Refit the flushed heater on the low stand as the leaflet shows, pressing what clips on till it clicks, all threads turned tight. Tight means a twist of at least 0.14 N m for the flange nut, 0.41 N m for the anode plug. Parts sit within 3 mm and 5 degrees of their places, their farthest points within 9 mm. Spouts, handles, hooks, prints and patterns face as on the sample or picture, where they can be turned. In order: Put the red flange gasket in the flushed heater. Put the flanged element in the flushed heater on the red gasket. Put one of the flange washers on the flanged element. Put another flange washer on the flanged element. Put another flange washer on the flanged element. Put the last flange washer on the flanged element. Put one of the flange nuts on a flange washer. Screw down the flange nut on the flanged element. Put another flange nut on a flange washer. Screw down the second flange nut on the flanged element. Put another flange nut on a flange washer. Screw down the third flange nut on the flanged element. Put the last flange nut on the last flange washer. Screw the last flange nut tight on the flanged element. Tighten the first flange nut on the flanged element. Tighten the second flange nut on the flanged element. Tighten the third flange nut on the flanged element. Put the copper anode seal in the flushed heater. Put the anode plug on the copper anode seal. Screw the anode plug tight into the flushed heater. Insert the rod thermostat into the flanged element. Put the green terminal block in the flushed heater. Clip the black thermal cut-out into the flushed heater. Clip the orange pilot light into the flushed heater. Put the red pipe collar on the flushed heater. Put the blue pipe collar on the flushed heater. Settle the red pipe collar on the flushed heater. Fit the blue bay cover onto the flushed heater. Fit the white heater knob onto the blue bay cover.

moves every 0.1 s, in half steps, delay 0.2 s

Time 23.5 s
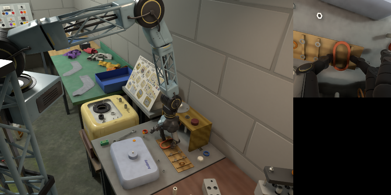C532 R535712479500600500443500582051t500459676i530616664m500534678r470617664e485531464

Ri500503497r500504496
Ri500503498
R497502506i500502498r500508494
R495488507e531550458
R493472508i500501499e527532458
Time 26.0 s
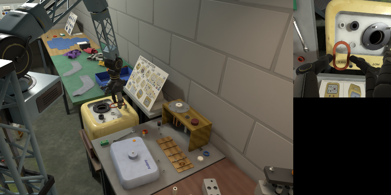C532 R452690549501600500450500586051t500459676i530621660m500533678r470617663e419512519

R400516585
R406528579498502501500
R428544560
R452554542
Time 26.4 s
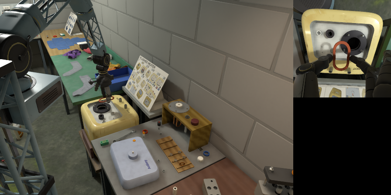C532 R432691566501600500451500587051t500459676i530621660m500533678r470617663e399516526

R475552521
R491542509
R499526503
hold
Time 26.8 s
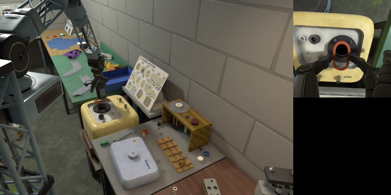C532 R423700573500600500451501587051t500459676i530621660m500533678r470617663e391527531

hold
hold
hold
R496504502
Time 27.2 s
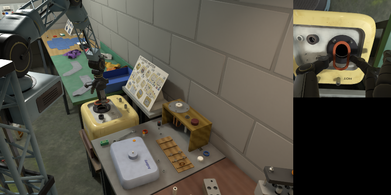C532 R423702574500600500451500587051t500459676i530621660m500533678r470617663e392529532

hold
R497506499
hold
R498506501
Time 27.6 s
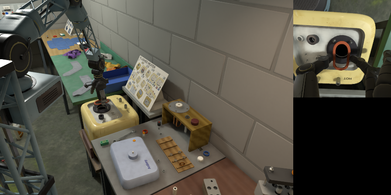C532 R423702573500600500451500587051t500459676i530621660m500533678r470617663e392529532

hold
hold
R493510504
R490516503
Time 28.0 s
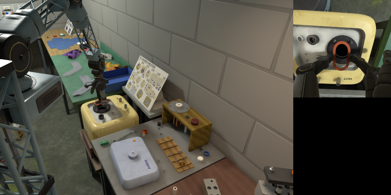C532 R423702573500600500451500587051t500459676i530621660m500533678r470617663e392529532

R492526502
R495530503
R496530502
R499526503
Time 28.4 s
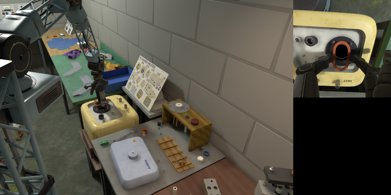C532 R422705573500600500451500587051t500459676i530621660m500533678r470617663e391531532

R498524501
R496520502m500500501r500505496
Rt500496501i500501499m500506501
Rt500487501i500503498m500517501r500505496
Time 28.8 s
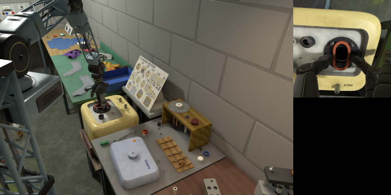C532 R422709573500600500451500587051t500459676i530621660m500533678r470617663e392535533

R498506501t500481500i500504497m500523499r500505496
Rt500482500m500521499
Rt500489499m500511499
hold
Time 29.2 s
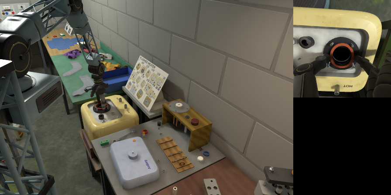C532 R422710573500600500451500587081t500447676i530624657m500551679r470623659e392536534

Ri500501499
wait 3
R496508502
hold
hold
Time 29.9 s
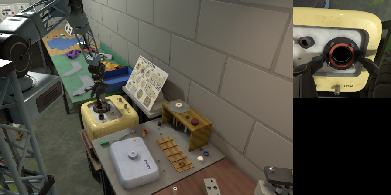C532 R422710573500600500451500587096t500439676i530623658m500558678r470625657e392536534

hold
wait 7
R498490501e579480482
R502472499t500502500m500498500e581464478
R515448494t500506500m500495500e597442469
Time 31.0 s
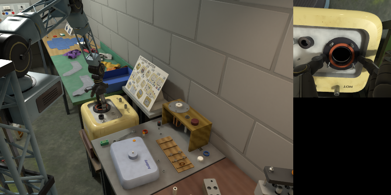C532 R422710573500600500451500587096t500439676i530623658m500558678r470625657e392537534

R535438481t500509500m500491500e617432460
R565436464t500511500m500489500e641428450
R587444450m500488500e660436442
R601452442t500509500m500488500e669444434
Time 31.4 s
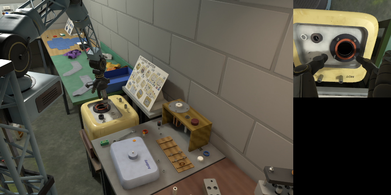C532 R427699570500600501451500587084t500445676i530623658m500552678r470625657e393527531

R602458441t500510500m500489500e669454430
R602460441t500510500m500495500
R601460442t500505500m500496500
R601458442499502498500t500504500
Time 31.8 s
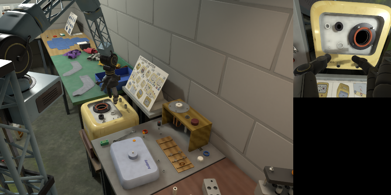C532 R449688558500600501451499587061t500455676i530623658m500539678r470625657e409514523

R602458441i500501499m500494499r500499501
R602460441t500501500m500499500r500500499
R602460441t500502500m500497500r500499500
R601460442i500503497m500502500r500501499
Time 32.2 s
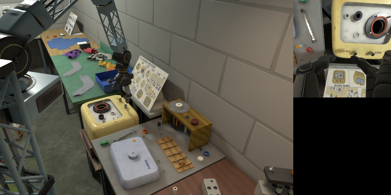C532 R471678545501600501452500588052t500460676i530623659m500535678r470624657e425504512

R601460442t500501500i500503497
R602460441m500502500e626510405
R603460443i500503497e621518408
R604460448e619526409
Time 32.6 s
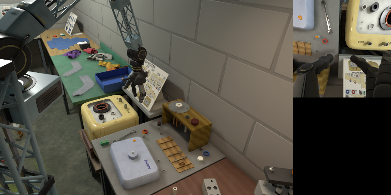C532 R493669532501600501452500588052t500461676i530622659m500536678r470625656e439497499

R605460451e618534412
R609460458e615546418
R612460468
R616464486
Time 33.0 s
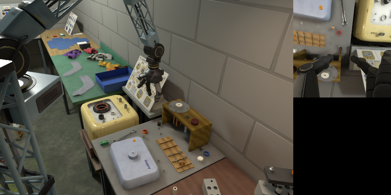C532 R516660520501600501452500588052t500461676i530622659m500536678r470625656e449492487

R617474504
R610504522
R591542528498500501500
R553572521
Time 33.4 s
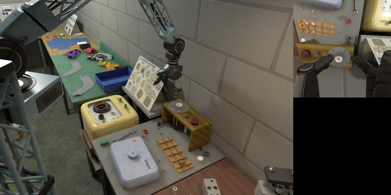C532 R541652517501600500452500588052t500461676i530622659m500536678r470625656e459494478

R520580512497500499500
R499564507
R494544506
R493526504
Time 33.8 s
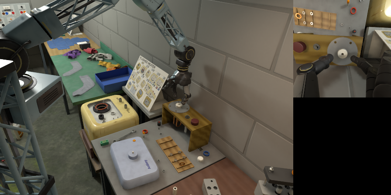C532 R552666519499600499452501588052t500461676i530622659m500536678r470625657e468510480

hold
hold
hold
hold
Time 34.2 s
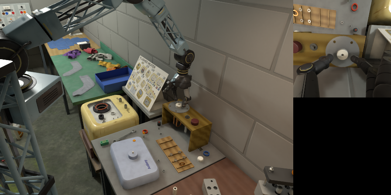C532 R553669520500600500452501588052t500461676i530622659m500536678r470625657e469514481

hold
R485510497
R485508497
hold
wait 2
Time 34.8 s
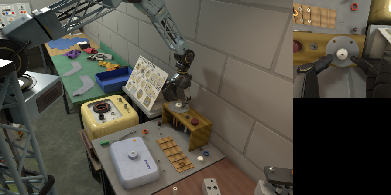C532 R553668520501600500452501588052t500461676i530622659m500536678r470625657e469514481

R485520497
R482528496
R482534496499498503500
R485532497
R485528497
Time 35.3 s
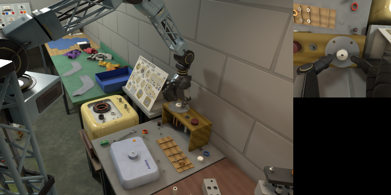C532 R553670520501600500452501588052t500461676i530622659m500536678r470625657e469515481

R485520497
R486514499
hold
Rt500502500i500503498m500499500
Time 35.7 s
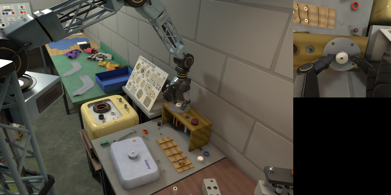C532 R552674520500600500451500587052t500461676i530622659m500536678r470625657e471517481

Rt500505500m500495500
R485512497496500502500t500508500m500492500
Rt500511500m500489500
Rt500504499m500495499r500499501
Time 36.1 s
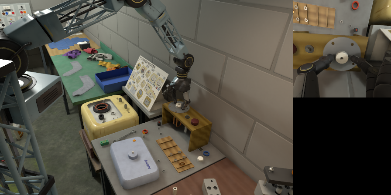C532 R553674520500600500451500587050t500462676i530623658m500535678r470625657e471518481

Rt500512497i500495504m500483495r500494505
Rt500519493i500493506m500471488r500493506
Rt500522492i500492506m500467486r500493506
Rt500523492i500492506m500467486r500492506
